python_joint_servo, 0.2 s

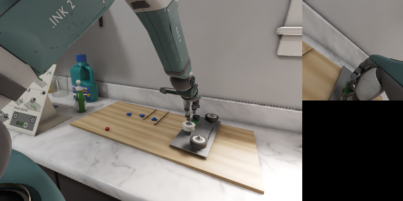R joints 1 38 101 -8 0, 711 2 74, 20 0 -98, 98 -2 20, 27, tips 15 18 124, 15 76 125, 6 43 74. Torso joints 689. Base. Camera 83 -232 362, 76 55 -34, 59 -80 3
arm.servo_j([0.020, 0.669, 1.767, -0.140, 0.004])
arm.gripper.move(0.027)
arm.move_thumb(0.015, 0.018, 0.124)
arm.move_index(0.015, 0.076, 0.125)
arm.move_middle(0.006, 0.043, 0.074)
torso.move(0.689)
base.move(0.000, 0.000, 0.000)

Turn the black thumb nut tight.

arm.servo_j([0.023, 0.675, 1.748, -0.109, 0.003])
arm.move_middle(0.006, 0.043, 0.073)
base.move(0.000, 0.000, 0.001)
